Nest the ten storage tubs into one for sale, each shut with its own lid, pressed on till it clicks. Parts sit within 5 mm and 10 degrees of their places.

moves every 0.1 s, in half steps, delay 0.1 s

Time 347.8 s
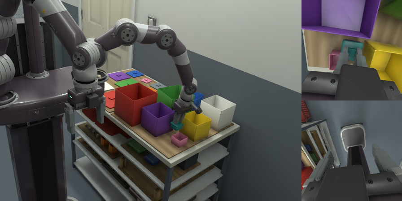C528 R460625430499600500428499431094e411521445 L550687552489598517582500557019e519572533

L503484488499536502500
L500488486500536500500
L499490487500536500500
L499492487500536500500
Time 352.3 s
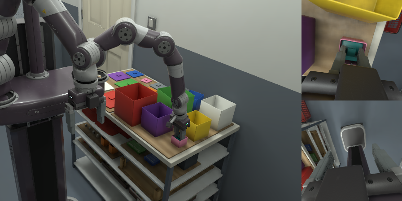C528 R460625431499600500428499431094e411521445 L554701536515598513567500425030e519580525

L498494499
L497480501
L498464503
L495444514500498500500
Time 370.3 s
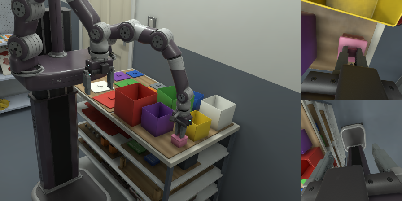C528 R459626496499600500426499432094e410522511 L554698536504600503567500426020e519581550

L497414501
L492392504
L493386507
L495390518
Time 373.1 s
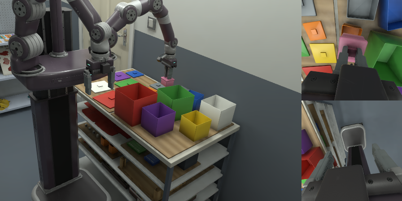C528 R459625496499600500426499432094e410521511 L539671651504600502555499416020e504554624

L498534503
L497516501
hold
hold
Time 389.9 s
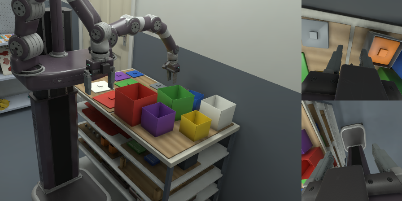C528 R459625496499600500426499432094e410521511 L547687682509599508566500425043e505584640

L433514575504494498500
L441512566
L454510551501496498500
L468506534501496498500
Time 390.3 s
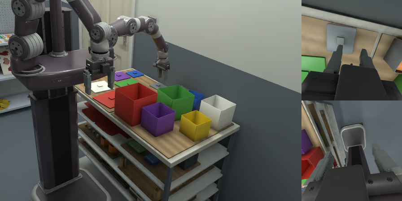C528 R459625496499600500426499432094e410521511 L532691700510599510569500428043e495591650

L482502519
L491498506
hold
L499498497
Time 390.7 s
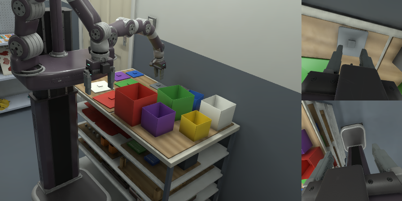C528 R459625496499600500426499432094e410521511 L528692704511599510570500429043e493592651

hold
L501500498
L501504498
L501520498
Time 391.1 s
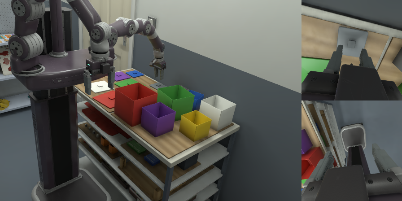C528 R459625496499600500426499432094e410521511 L529693704511599510570500429043e493592651

L499544497
L498554499
L498550499503500499500
L498538499
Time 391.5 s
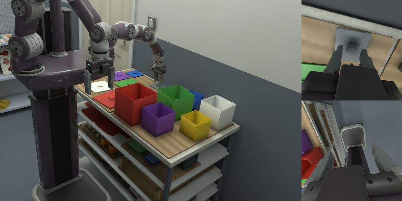C528 R459625496499600500426499432094e410521511 L529702704511599510570500429043e493602651

L499526497
L498514499
L498504499
hold
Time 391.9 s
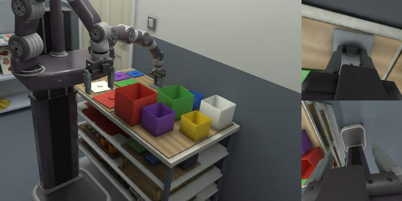C528 R459625496499600500426499432094e410521511 L529707704511599511570500429043e493609650

hold
L498500499500500500460
L498500499500500500460
L497500498500500500462
hold
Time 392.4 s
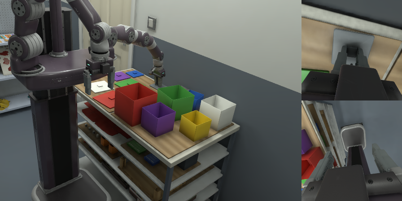C528 R459625496499600500426499432094e410521511 L529707704511599511570500429024e492609650

hold
hold
L499482497
L501460496
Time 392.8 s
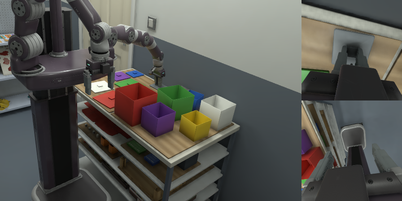C528 R459625496499600500426499432094e410521511 L529707703511599511570500429024e492609650

L508432488
L516416477500502500500
L531416458499504502500
L549430439499506502500
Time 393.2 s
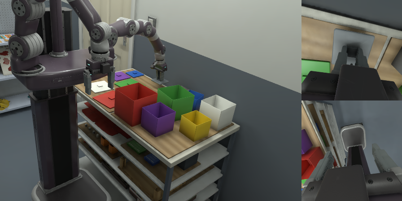C528 R459625496499600500426499432094e410521511 L532693701512599512570500428024e494594650

L562452426499506502500
L570474417498506499500
L574488415498508499500
L570496417498508499500
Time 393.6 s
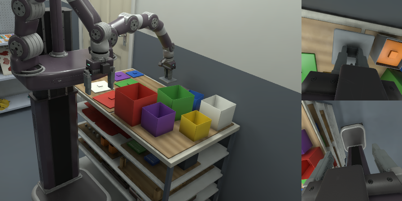C528 R459625496499600500426499432094e410521511 L548684683511599511566501425024e505581639

L562498426500506500500
L552498436500506500500
L537498452
L523498470
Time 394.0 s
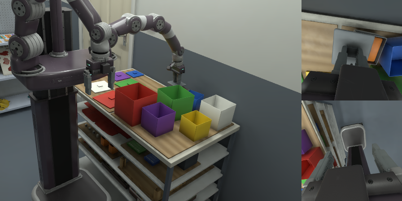C528 R459625496499600500426499432094e410521511 L559685670511599511563501422024e511581633

L512498486
L502498497
hold
hold
L505492489
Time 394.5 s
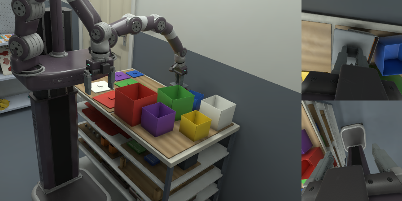C528 R459625496499600500426499432094e410521511 L561685668512599510563501422024e513581630

L513490477
L514500476498502499500
L511512481
L507518490
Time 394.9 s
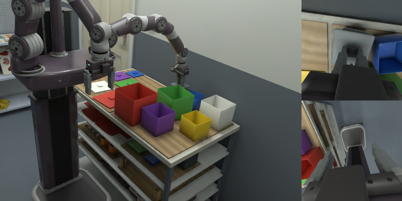C528 R459625496499600500426499432094e410521511 L563684664512599510562500422024e514581628

L501518496501500498500
L498514499
L497510498
L498508499
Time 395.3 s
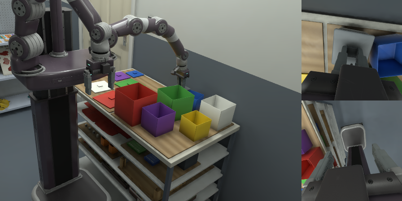C528 R459625496499600500426499432094e410521511 L565689663513599510562500422024e515584628

L498508499
hold
hold
L497506501
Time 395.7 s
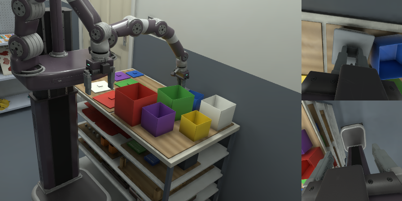C528 R459625496499600500426499432094e410521511 L565690663513599510562500422024e515586628

L497512501
L497518501
L498522499
L498528499
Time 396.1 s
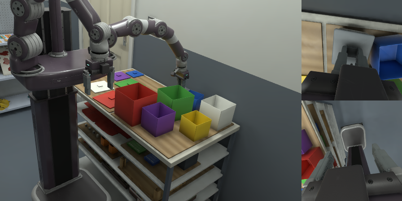C528 R459625496499600500426499432094e410521511 L565690663513599510562500422024e515587628

L498532499
L498532499
hold
hold
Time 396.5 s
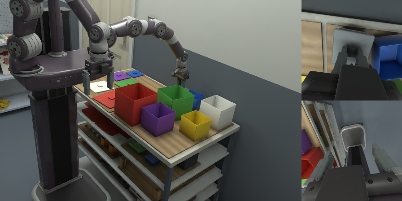C528 R458625496499600500426500432094e410521511 L565691663513599510562500422024e515588628

L498516499
L498494499
L498460499
L497422498
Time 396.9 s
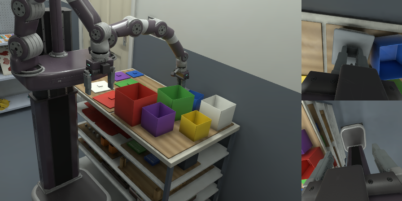C528 R460626496499600500426499432094e410522511 L565690663512599510562500422024e515587628

L494394498
L493384496
L498386492500496500500
L503394485499494502500
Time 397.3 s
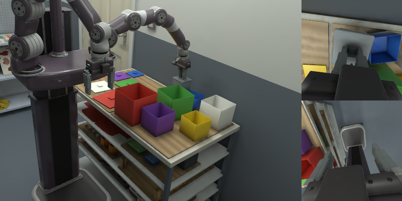C528 R459625496499600500426499432094e410521511 L564666662513599510563500422024e512566625

L507406476499490502500
L510422463500486500500
L511446447501482498500
L512468436500478500500
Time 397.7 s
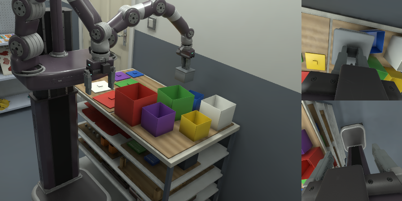C528 R459625496499600500426499432094e410521511 L567651656512599511569500428024e510557620

L515484431500474500500
L516494434500476500500
L512498450500482500500
L505498467498488499500
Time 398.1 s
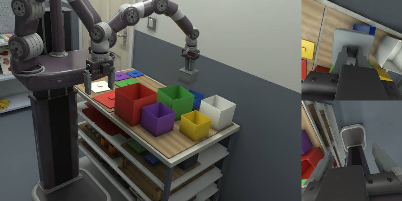C528 R459625496499600500426499432094e410521511 L571649641509599514581501442024e512553610

L501496484499494497500
hold
L496496499500500500500
hold
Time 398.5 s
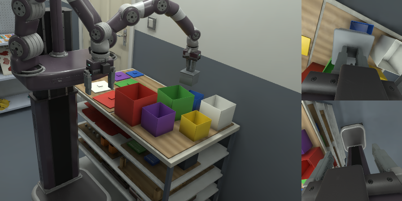C528 R459625496499600500426499432094e410521511 L571649639509599514583500444024e512553609

hold
L516498498
L531502497
L541512496
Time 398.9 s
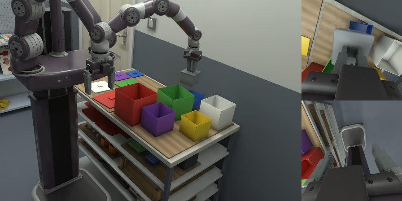C528 R459625496499600500426499432094e410521511 L573649639509599514583500444024e513554609

L541526496
L533548498
L517562500
L506560499
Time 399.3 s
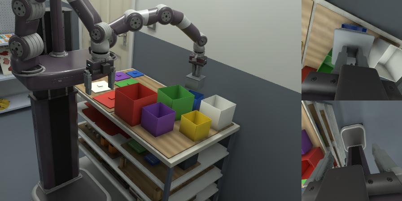C528 R459625496499600500426499432094e410521511 L582658639508599514583501444024e519565609

L500548500
L497536501
L496528499
L496526499
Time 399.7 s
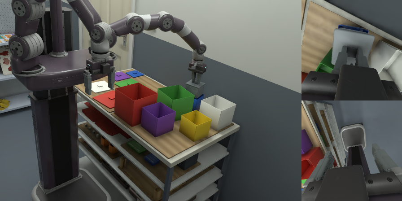C528 R459625496499600500426499432094e410521511 L582669639509599514583500444024e522574610

L497526501
L497534501
L496540499
L496544499
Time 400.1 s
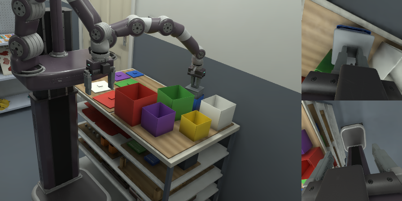C528 R459625496499600500426499432094e410521511 L582677639509599514583500444024e523581610

L498542499
L498534499
L496526499
L496518499
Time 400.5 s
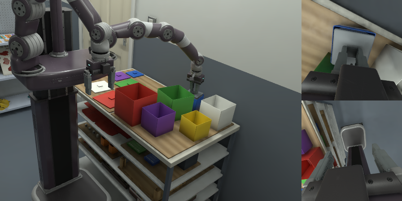C528 R459625496499600500426499432094e410521511 L582685639509599514583500444024e524587611

L497514501
L497512501
L497510501
hold
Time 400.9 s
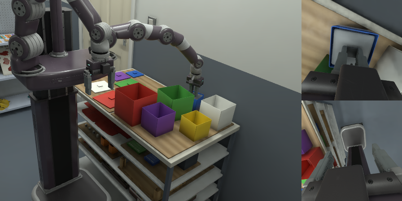C528 R459625496499600500426499432094e410521511 L582689639509599514583500444024e524591611

hold
hold
L497498501500500500511
hold
L496498499
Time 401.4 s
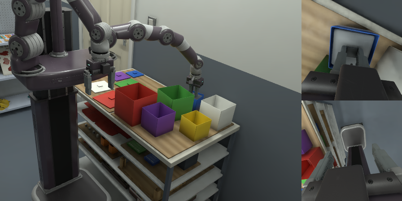C528 R459625496499600500426499432094e410521511 L582690639509599514583500444035e524592611

hold
L496488499
L496474502
L489462512500502500500
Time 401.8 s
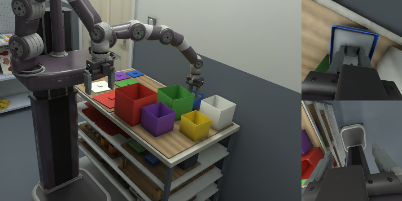C528 R459625496499600500426499432094e410521511 L582687639509599514583500444035e524590611

L478460526500504500500
L465468544500508500500
L453482562500510500500
L450492567499510502511
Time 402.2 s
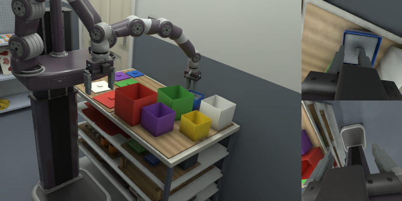C528 R459625496499600500426499432094e410521511 L576682648510599513580500440035e520581617

L454496561499510502500
L463500548500508500500
L473500533502504501500
L485496519502502501500
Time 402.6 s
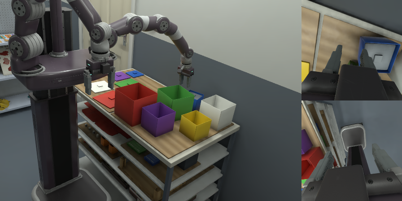C528 R459625496499600500426499432094e410521511 L568682658510599512576500435046e516580623

hold
hold
hold
B498500500
B491500500
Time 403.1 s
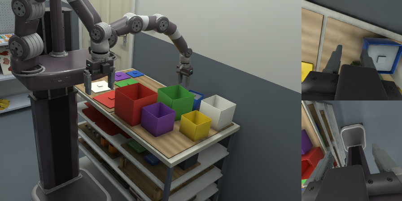C528 R459625496499600500426499432094e410521511 L567681659510599512576501435046e516579624

B481499500
B471499500
B462499500
B454499500
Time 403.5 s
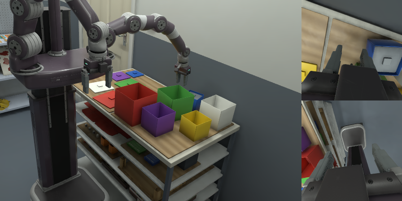C528 R453626502499600500426499432094e401521520 L561681666510599513576501435046e508579633

B447498500
B442498500
B437498499
B433498499
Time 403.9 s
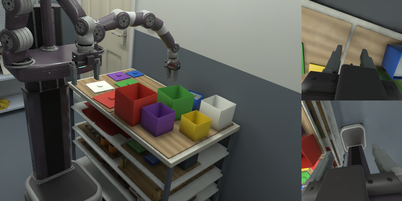C528 R437625520499600500426499432094e384521537 L545681683510599513576501435046e491579650

B431497500
B431497500
B432498500
B435498500
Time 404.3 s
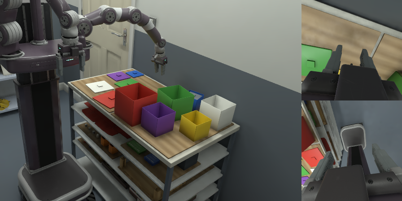C528 R415625541499600500426499432094e364521559 L524681704510599512576500435046e470579671

B439498500
B444498500
L499498497 B450498500
B458499500
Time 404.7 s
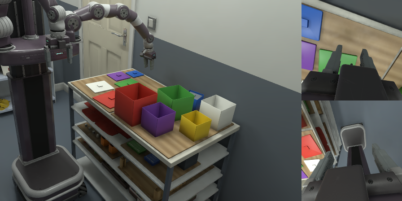C528 R397625560499600500426499432094e346521576 L506681723510599512576500435046e453580689

B467499500
B476499500
B486500500
hold
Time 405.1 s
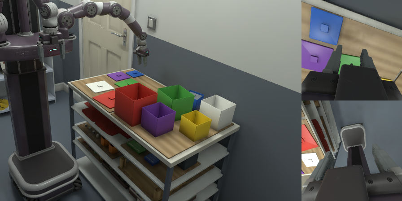C528 R388625569499600500426499432094e339521583 L497681732510599512576500435046e446580696

hold
hold
hold
hold
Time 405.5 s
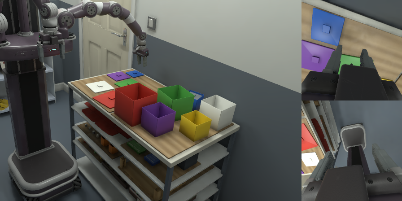C528 R388626569499600500426499432094e339521585 L497682732510599512576501435046e445580697

L487504515500502500500
L476514532500506500500
L465526549500508500500
L456534562500510500500
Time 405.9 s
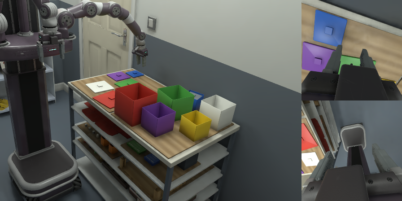C528 R388625569499600500426499432094e339521585 L494683736510599512575501433046e444581699

L455532566500512500500
L458528559500510500500
L468522544500506500500
L479514527500504500500
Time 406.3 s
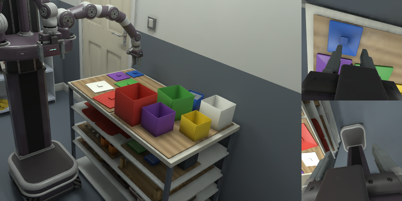C528 R388625569499600500426499432094e339521584 L486690749511599511569500428046e439588708

L489504512
hold
hold
L500510500
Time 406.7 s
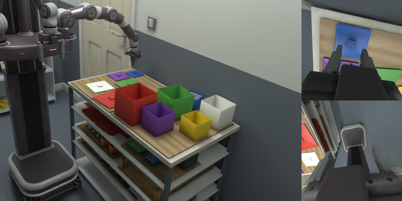C528 R388625569499600500426499432094e339521584 L483693752511599510568500427046e437591710

L499526502
L497540501
L497548501501500498500
L498544499
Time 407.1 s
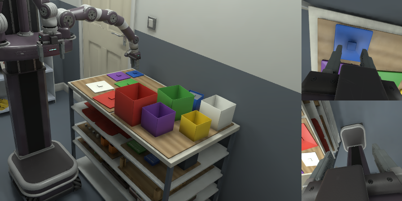C528 R388625569499600500426499432094e339521584 L483698753511599510568500427046e437596710

L500534500
L500522500
L497516498
L497508498
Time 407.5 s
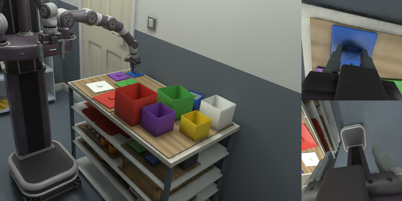C528 R388625569499600500426499432094e339521584 L483707753511599511568500427046e437606710

hold
hold
L498498499500500500460
L498498499500500500460
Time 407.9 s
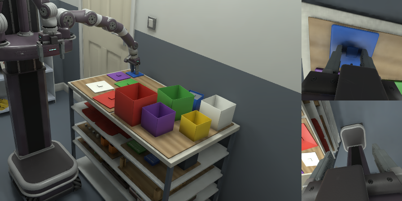C528 R388625569499600500426499432094e339521585 L483707753511599511568500427046e437607710

L498498499500500500474
hold
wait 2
L498484499
L498468499
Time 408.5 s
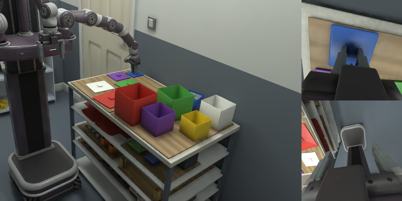C528 R388625569499600500426499432094e339521585 L483707753511599511568500427025e437606710

L498448499
L497434498
L497420498
L497418498
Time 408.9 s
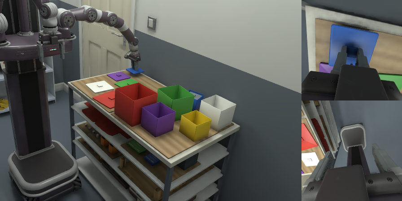C528 R388625569499600500426499432094e339521584 L483698753512599511568500427025e437596710

L498426499
L498440499
L498456499
L498470499
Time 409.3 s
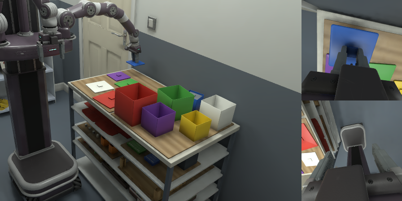C528 R388625569499600500426499432094e339521585 L483683753512599511568500427025e437582710

L497484498
hold
hold
hold
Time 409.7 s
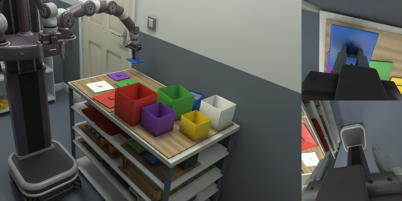C528 R388625569499600500426499432094e339521585 L483679753511599511568500427025e436579709

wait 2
B504500500
B512500500
B520500500
B528500500
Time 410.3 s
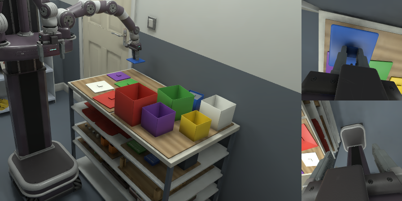C528 R389625568499600500426499432094e342521581 L484679751512599510568500427025e439579706

B536500500
B543500501
B549501501
B555501500
